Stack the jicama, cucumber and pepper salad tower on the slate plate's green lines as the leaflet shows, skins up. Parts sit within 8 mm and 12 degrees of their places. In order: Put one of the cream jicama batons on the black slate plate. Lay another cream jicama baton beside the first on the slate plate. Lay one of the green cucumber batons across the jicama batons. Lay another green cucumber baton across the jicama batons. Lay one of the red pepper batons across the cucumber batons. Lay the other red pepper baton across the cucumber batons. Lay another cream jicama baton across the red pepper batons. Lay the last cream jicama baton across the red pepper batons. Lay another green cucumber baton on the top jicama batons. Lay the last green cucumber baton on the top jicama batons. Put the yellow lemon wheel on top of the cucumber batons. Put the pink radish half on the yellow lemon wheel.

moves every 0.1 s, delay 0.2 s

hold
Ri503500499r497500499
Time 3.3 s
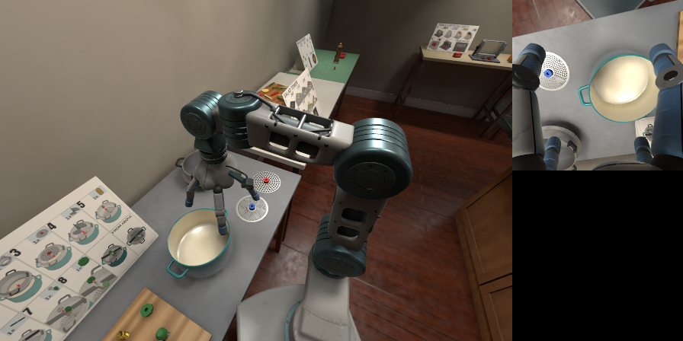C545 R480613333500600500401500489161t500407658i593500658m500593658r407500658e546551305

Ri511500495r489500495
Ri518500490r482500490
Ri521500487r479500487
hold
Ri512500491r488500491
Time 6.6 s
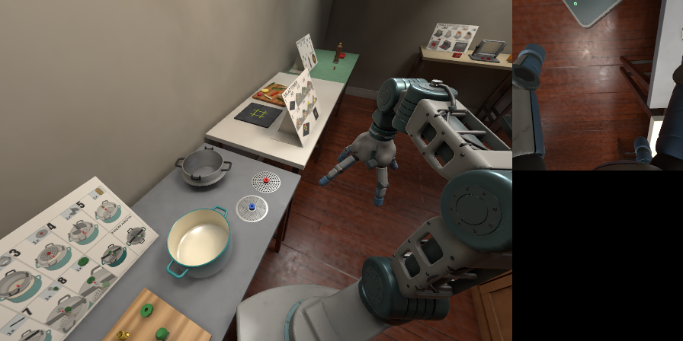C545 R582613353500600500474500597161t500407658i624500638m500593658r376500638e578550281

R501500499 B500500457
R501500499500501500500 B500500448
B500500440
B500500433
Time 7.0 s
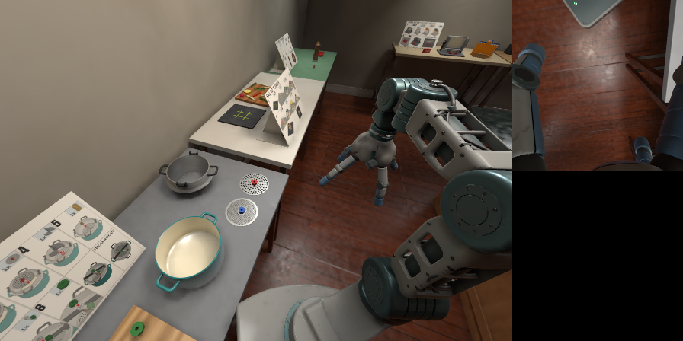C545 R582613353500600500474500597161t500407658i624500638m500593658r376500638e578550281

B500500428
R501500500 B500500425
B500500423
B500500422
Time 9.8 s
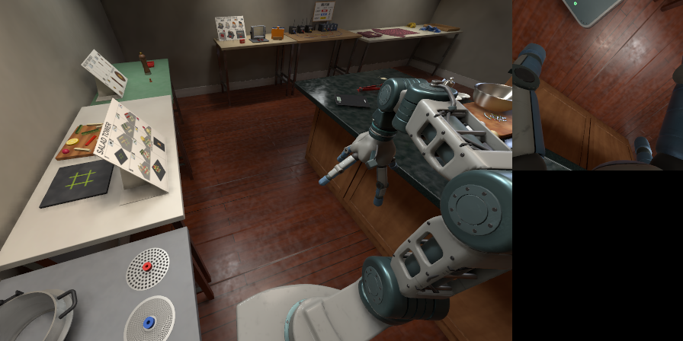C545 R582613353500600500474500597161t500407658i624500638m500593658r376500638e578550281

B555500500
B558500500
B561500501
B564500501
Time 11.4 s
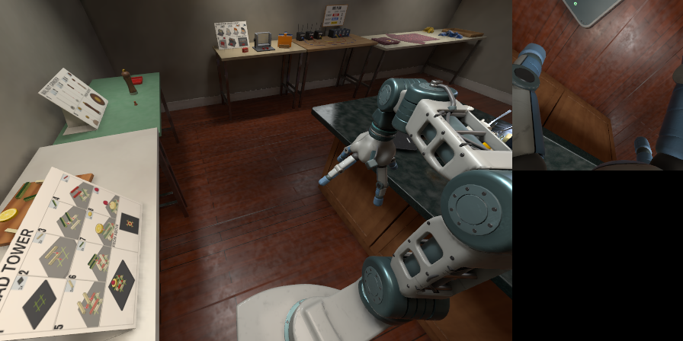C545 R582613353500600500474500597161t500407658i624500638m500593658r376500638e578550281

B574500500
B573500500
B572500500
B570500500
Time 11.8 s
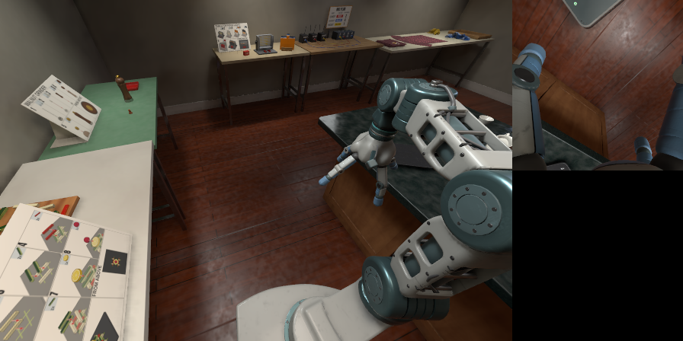C545 R582613353500600500474500597161t500407658i624500638m500593658r376500638e578550281

B568500500
B567500500
B565500500
B563500500
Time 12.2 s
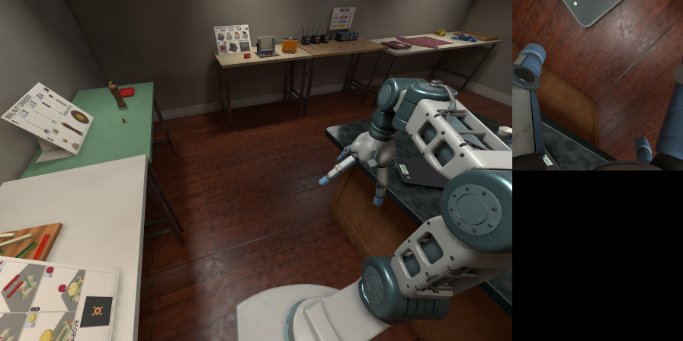C545 R582613353500600500474500597161t500407658i624500638m500593658r376500638e578550281

B560500500
B558500500
B555500501
B552500501
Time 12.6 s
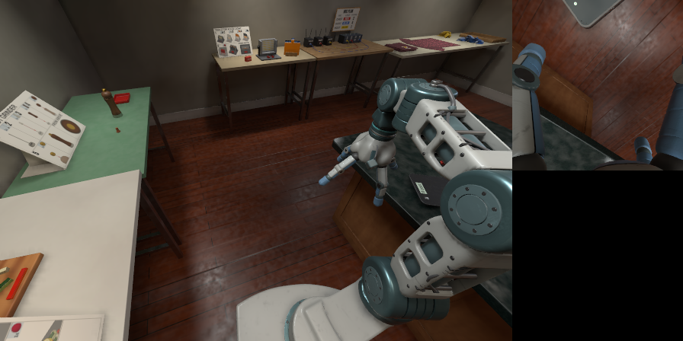C545 R582613353500600500474500597161t500407658i624500638m500593658r376500638e578550281

B549500500
B546500500
B542500500
B538500500
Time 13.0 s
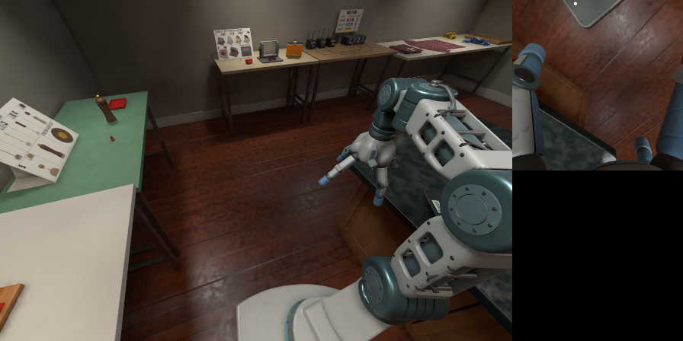C545 R582613353500600500474500597161t500407658i624500638m500593658r376500638e578550281

B534500500
B531500500
B527500500
B523500500
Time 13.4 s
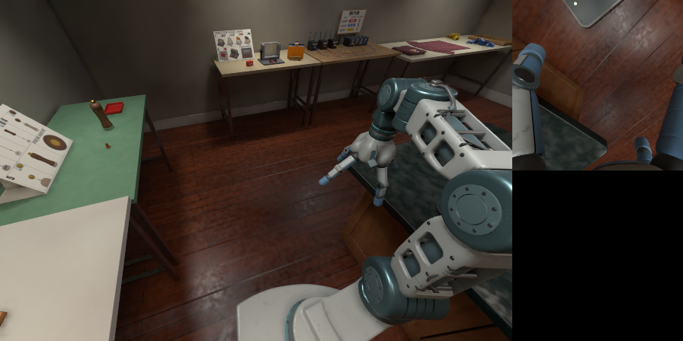C545 R582613353500600500474500597161t500407658i624500638m500593658r376500638e578550281

B519500500
B515500500
B511500500
B506500500
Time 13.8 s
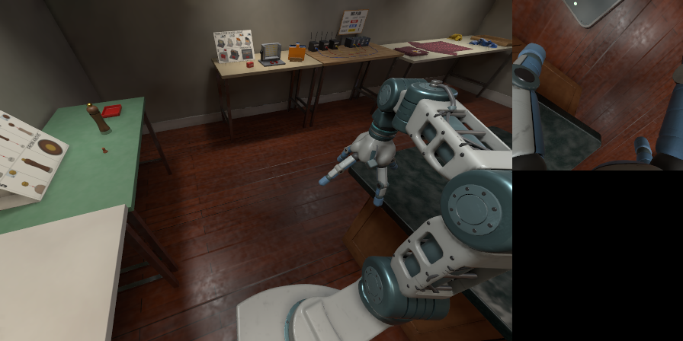C545 R582613353500600500474500597161t500407658i624500638m500593658r376500638e578550281

hold
B501500503
B503500509
B505500516
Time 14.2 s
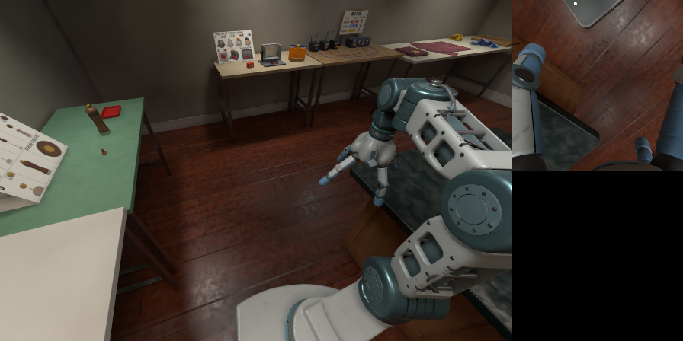C545 R582613353500600500474500597161t500407658i624500638m500593658r376500638e578550281

B506501522
B508501528
B510501533
R499500501 B512501537
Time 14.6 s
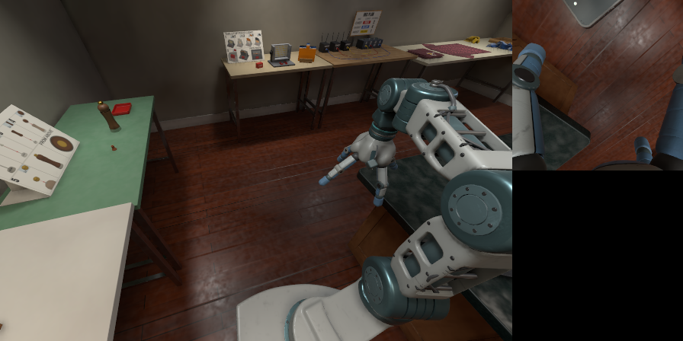C545 R582613353500600500474500597161t500407658i624500638m500593658r376500638e578550281

B513501542
B514501548
B516501553
B518501557
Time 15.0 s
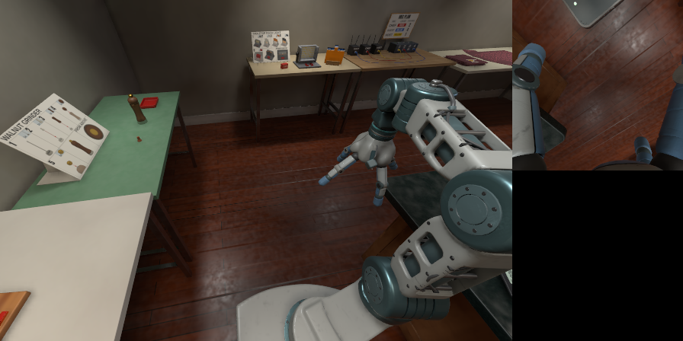C545 R582613353500600500474500597161t500407658i624500638m500593658r376500638e578550281

B519501561
B520502565
R499500500 B521502569
B522502571
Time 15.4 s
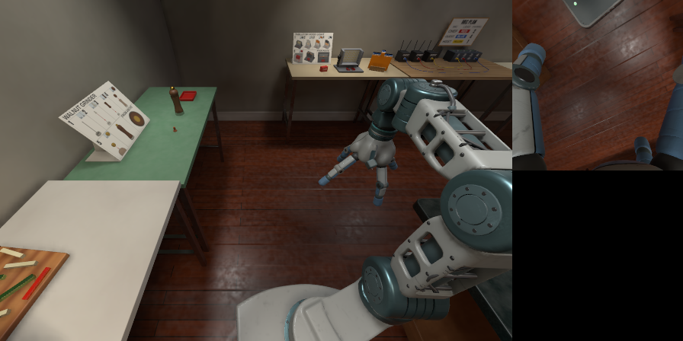C545 R582613353500600500474500597161t500407658i624500638m500593658r376500638e578550281

B523502573
B524502576
B525502579
B525502581
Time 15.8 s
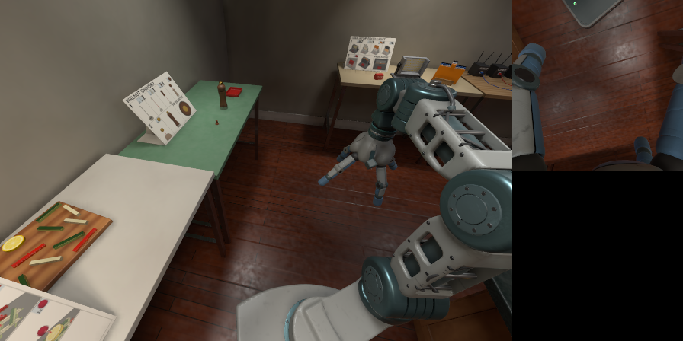C545 R582613353500600500474500597161t500407658i624500638m500593658r376500638e578550281

B525502582
B525503583
B525503584
B526503582
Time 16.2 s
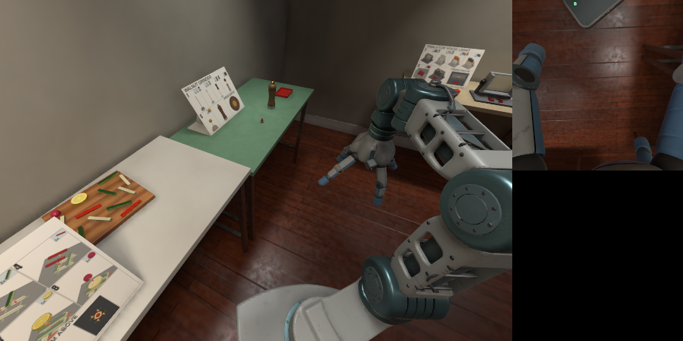C545 R582613353500600500474500597161t500407658i624500638m500593658r376500638e578550281

B526503580
B525503580
B524503580
B524503578
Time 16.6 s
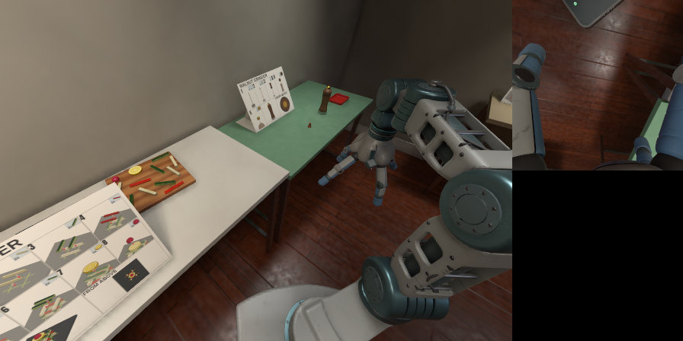C545 R582613353500600500474500597161t500407658i624500638m500593658r376500638e578550281

B524503576
B523502573
B522502570
B520502567
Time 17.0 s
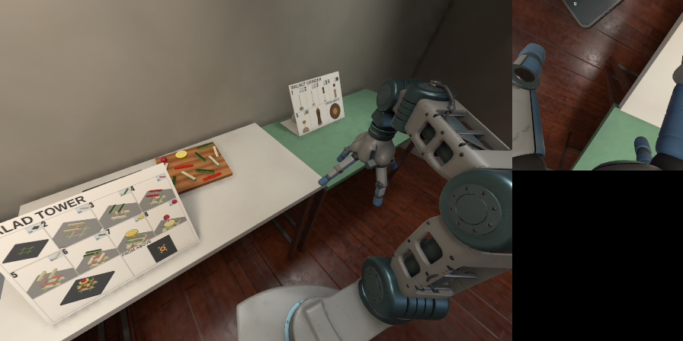C545 R582613353500600500474500597161t500407658i624500638m500593658r376500638e578550281

B519502564
B518502560
B517502556
B516502551
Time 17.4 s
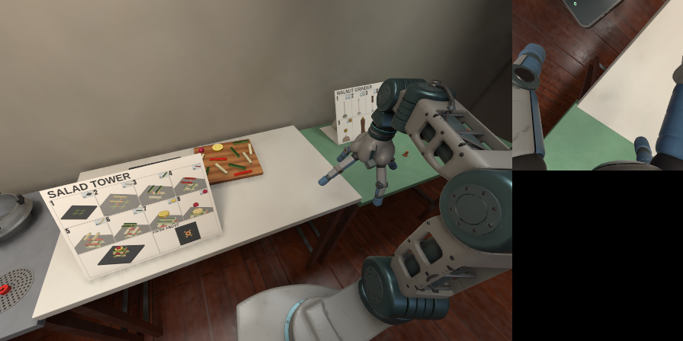C545 R582613353500600500474500597161t500407658i624500638m500593658r376500638e578550281

B515502546
B513502541
B511502536
B509502531
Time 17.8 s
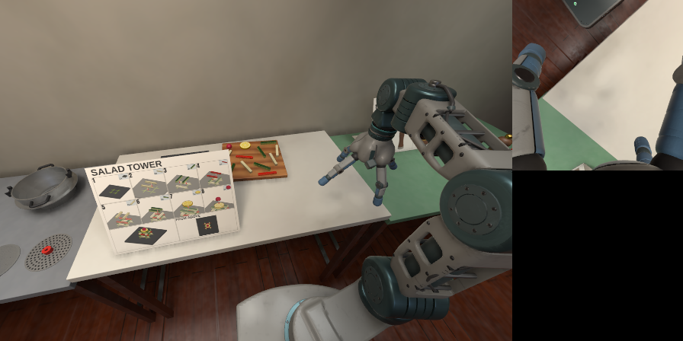C545 R582613353500600500474500597161t500407658i624500638m500593658r376500638e578550281

R501500500 B508501526
B506501521
B504501516
R501499499 B502501511
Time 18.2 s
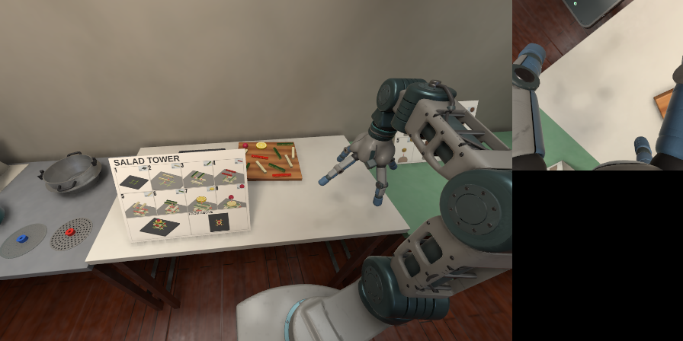C545 R582613353500600500474500597161t500407658i624500638m500593658r376500638e578550281

hold
hold
hold
B504500504
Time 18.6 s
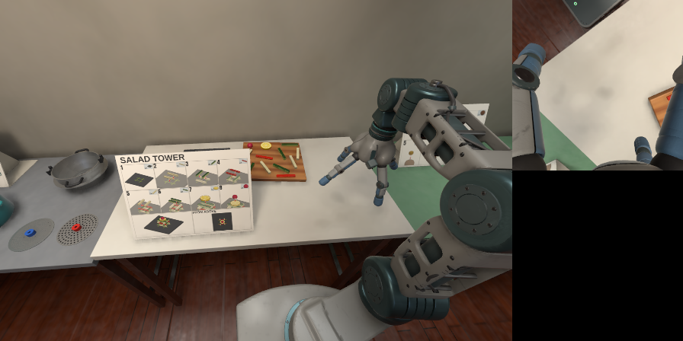C545 R582613353500600500474500597161t500407658i624500638m500593658r376500638e578550281

B515500517
B528501534
R498501504 B539501545
B546501548
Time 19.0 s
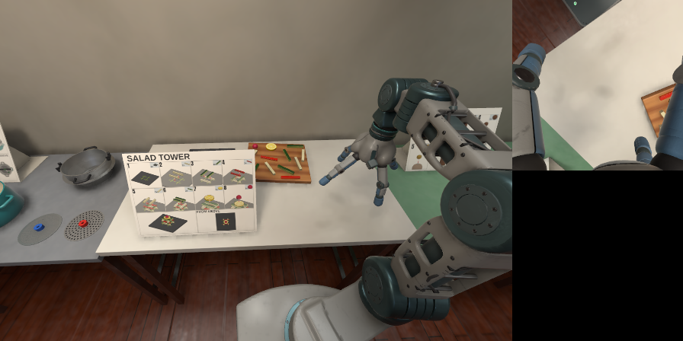C545 R582613353500600501474499597161t500407658i624500638m500593658r376500638e578550281

B546501550
B539501545
B527500532
B513499513
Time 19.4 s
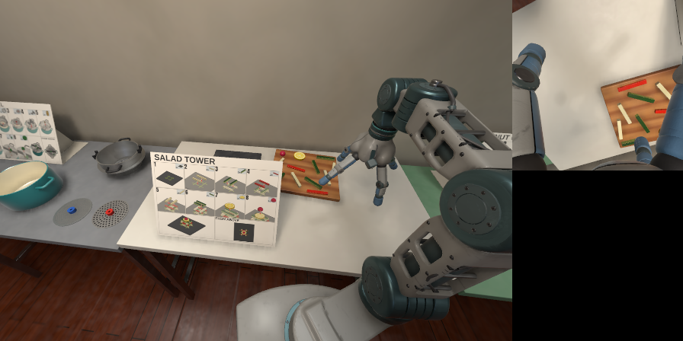C545 R582613353500600500474500597161t500407658i624500638m500593658r376500638e578550280

R502499497
hold
hold
hold
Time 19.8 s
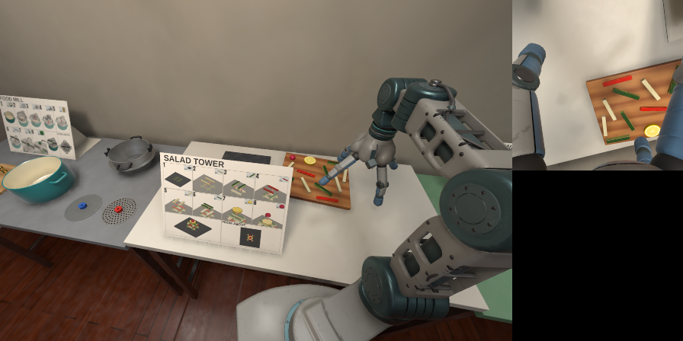C545 R582613353500600500474500597161t500407658i624500638m500593658r376500638e578550281

R500500501 B500500500
R498501505500502500500
R495503515500506500500
R491506528500510500500
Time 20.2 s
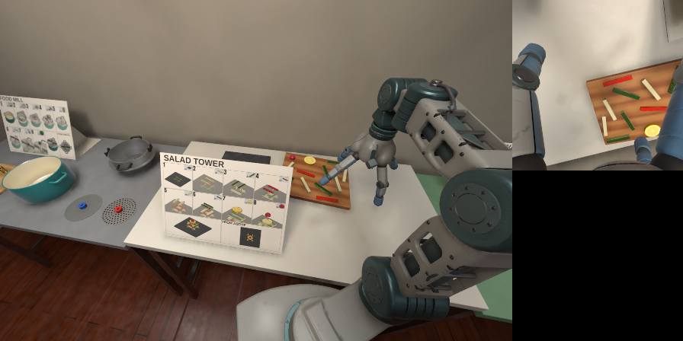C545 R582613354500600500475500597161t500407658i624500638m500593658r376500638e578550282

R485509540500514500500
R480513549500517500500e484503548
R474517556500520500500e478505555
R467520560501523500500e475508558
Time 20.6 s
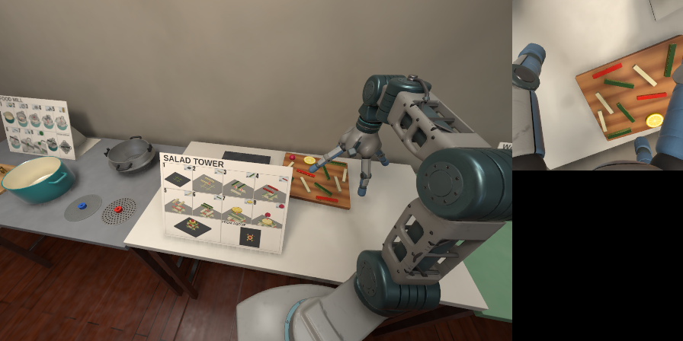C545 R576617369500600499494501600161t500407658i624500638m500593658r376500638e574551298

R463523559501524499500e472510558
R461525556501525499500e469512555
R458527552501524500500e467513551
R459527545501522500500e467514544
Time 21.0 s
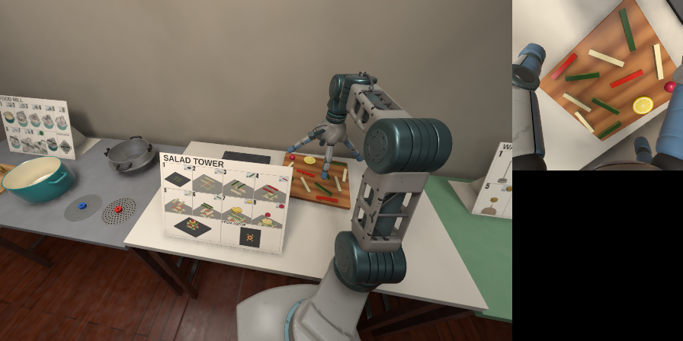C545 R562626394500600499529501596161t500407658i624500638m500593658r376500638e563556323

R462525537502519500500e469514535
R468521528502516499500e474512526
R475516520501512499500e480510519
R484510512501508500500e486505511
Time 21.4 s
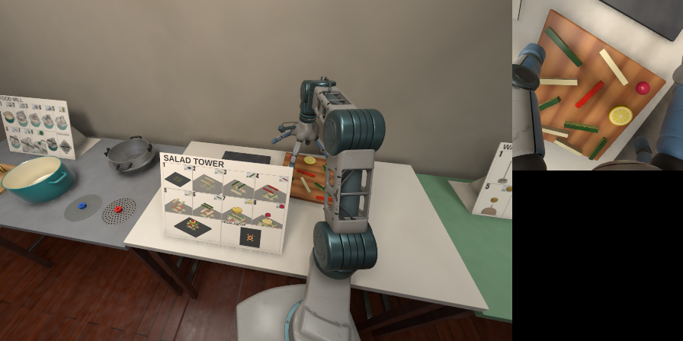C545 R546636410500600499555501583161t500407658i624500638m500593658r376500638e551562339

R492505505
R498501501501501500500
hold
hold
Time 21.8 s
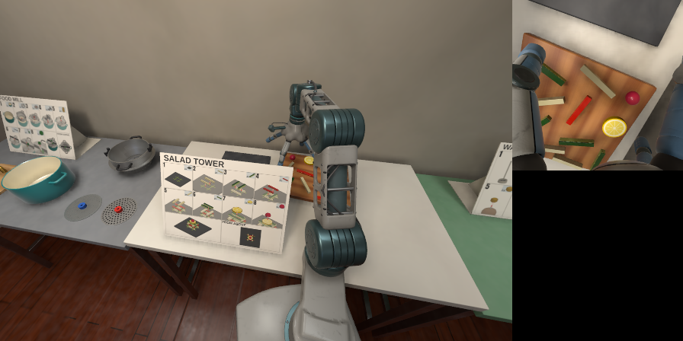C545 R542639413500600500562500579161t500407658i624500638m500593658r376500638e547563342

R499502500t500501500m500499500
R500511500t500512500m500488500
R500521499
R500526499t500511499m500489499
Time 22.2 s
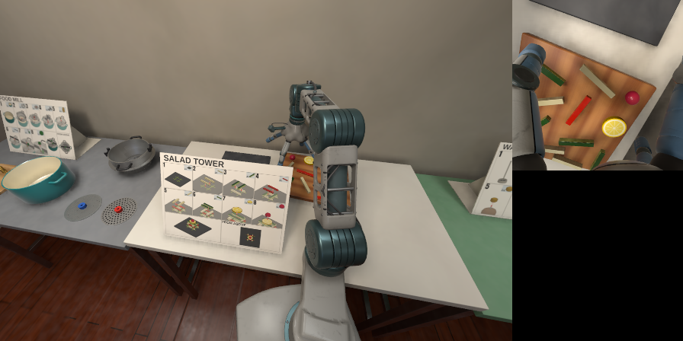C545 R542641413500600500561500579160t500411658i624500638m500590658r376500638e547563343

R500523499t500511499m500490499
R500513500t500512500m500489500
Rt500513500m500488500
R500500500t500513500m500488500
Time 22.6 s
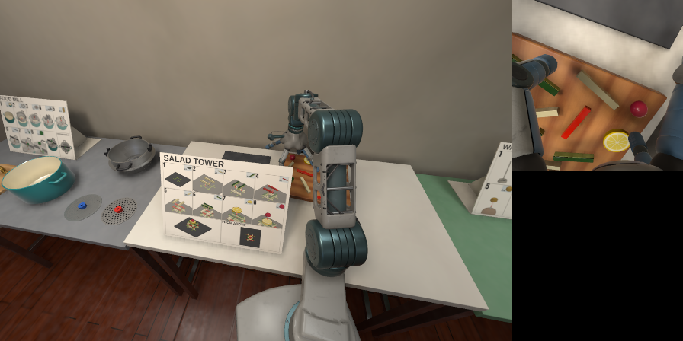C545 R542650413500600500561500579129t500427657i624500638m500575657r376500638e547565344

Rt500511500m500488500
Rt500505500m500490500
Rt500503500m500495500
Rt500502500
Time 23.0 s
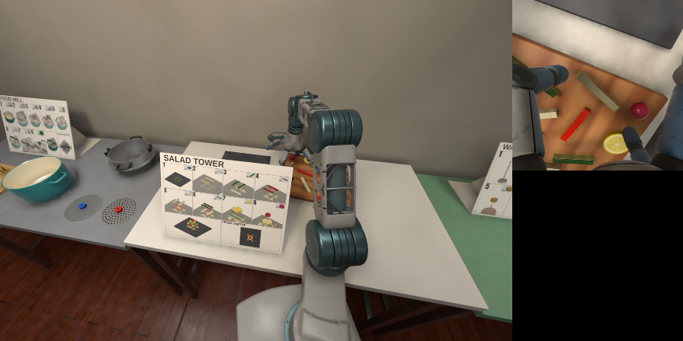C545 R542650413500600500561500579101t500441657i624500638m500561658r376500638e547565344

Rt500508499i497500503m500491499r503500503
Rt500502500i500500501m500497500r500500501
Rt500498500m500499500
Ri501500499m500503500
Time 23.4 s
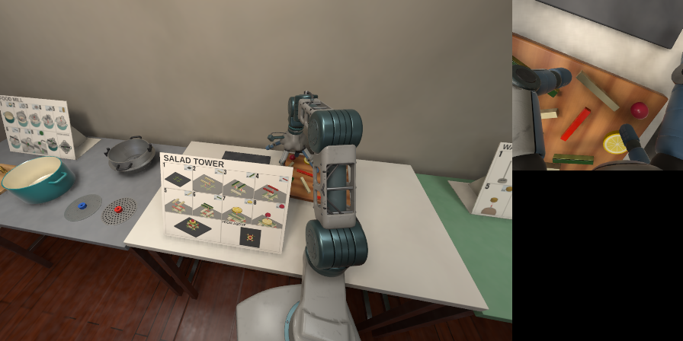C545 R542650413500600500561500579090t500446657i623500639m500555657r377500639e547565344

Rt500498500m500502500
R500503500
R499512502
R498518503
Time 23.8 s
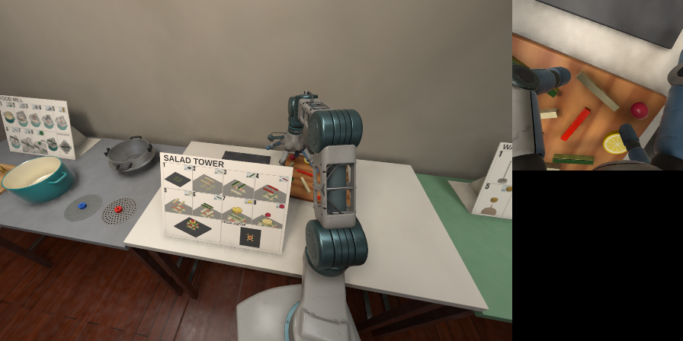C545 R542650413500600500561500579096t500443657i624500638m500557657r376500638e547565344

R499517503
R500513501
R500510500
R500507500
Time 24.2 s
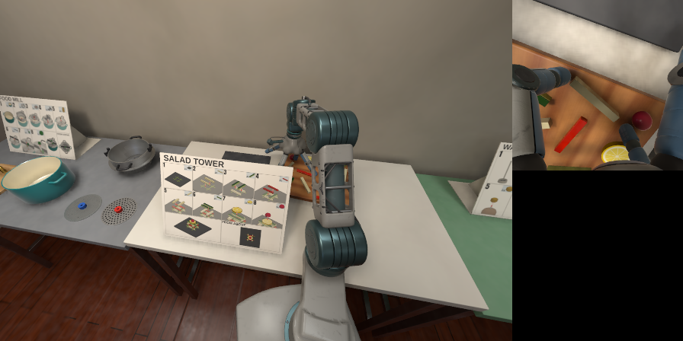C545 R542657414500600500561500579096t500443657i624500638m500557657r376500638e547567347

R500504500
hold
hold
R500501500t500500501
hold
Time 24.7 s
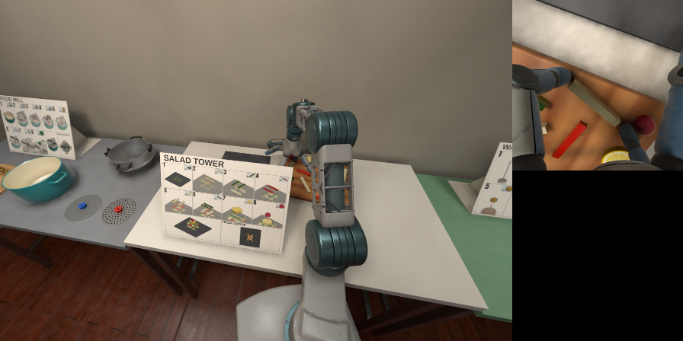C545 R541659414500600500561500579096t500443657i624500638m500557657r376500638e547567347

hold
R500501500
hold
Rt500512500m500488500
hold
Rt500512499m500488500
Rt500502499m500497499
Rt500503499i497500503m500494499r503500503
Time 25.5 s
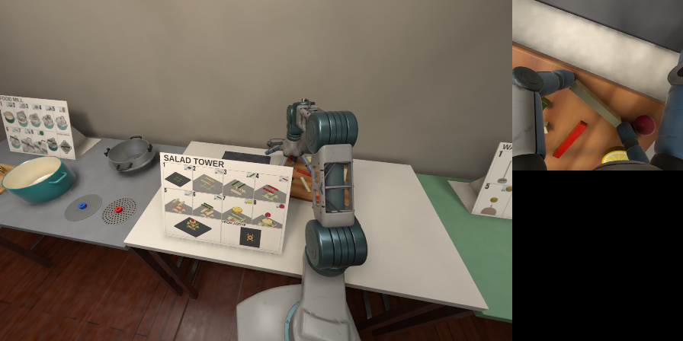C545 R541658414500600500561500579082t500450658i624500638m500550658r376500638e547567347

Ri494500505r506500505
Rt500504499i493500506m500493499r507500506
Ri494500505r506500505
R500497500i493500505r507500505
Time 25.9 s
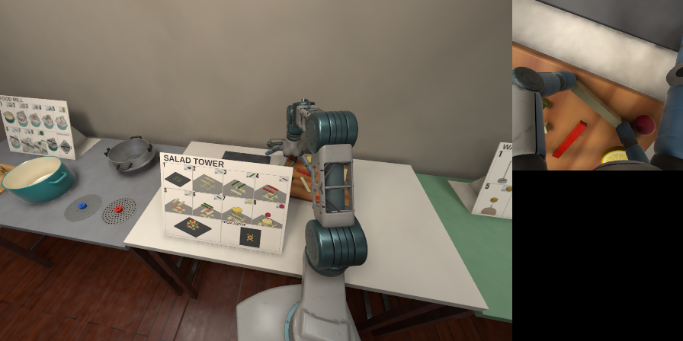C545 R541658414500600500561500579081t500450657i619500643m500550657r381500643e547567347

R500490500
R500482500
R500478500t500504500i495500503m500493499r505500503
R500482500i495500503r505500503
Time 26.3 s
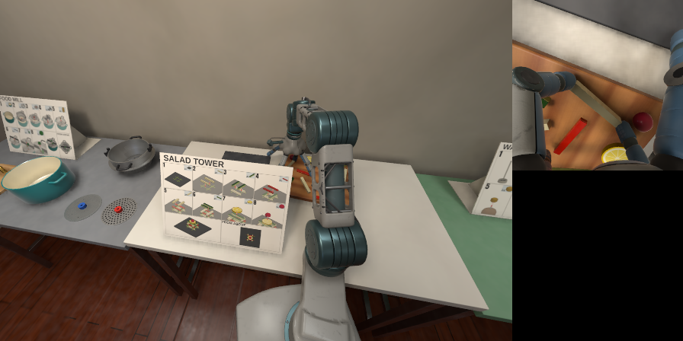C545 R542655414500600500561500579081t500450657i612500648m500550657r388500648e547566346

R500491500
hold
hold
R486498499500506500500
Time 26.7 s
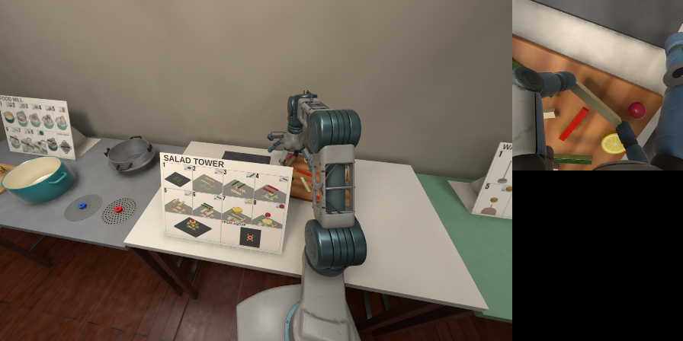C545 R542650414500600500561500579080t500450657i608500650m500550657r392500650e547565345

R473495497500513500500
R466496495500516500500
R467498495500517500500
R469499497500518501500
